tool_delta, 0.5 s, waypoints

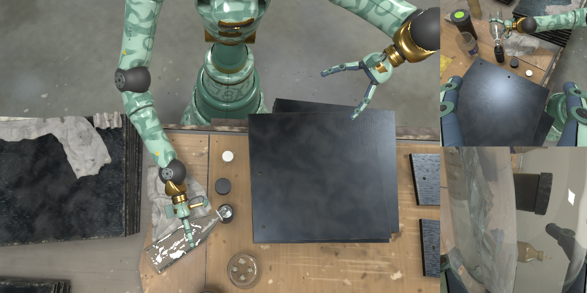R -73 861 31, 26 24 -94, 17 -96 -20, 53, tips 0 -31 96, 0 33 97. L 220 580 286, -69 63 -35, -43 3 90, 83, tips 0 50 96, 0 -49 97. Camera 978, 0 95 30, 100 0 0

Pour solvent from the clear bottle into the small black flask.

R500501500500500500486t500517498i500478497 L500500500500500500500
